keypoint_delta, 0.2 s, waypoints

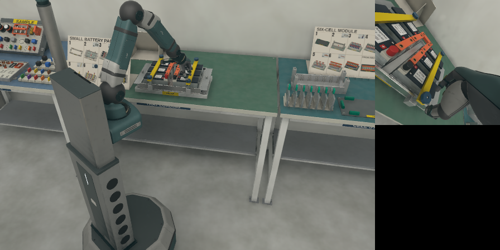R -7 947 1621, 24 97 -9, 35 0 94, 24, tips 15 20 125, 15 75 125, 6 44 74. Base. Camera 1947, -1 63 78, 100 1 0

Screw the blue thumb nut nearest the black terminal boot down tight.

R494501505515497498509497500t500500500i500500500m500500499 B500500500
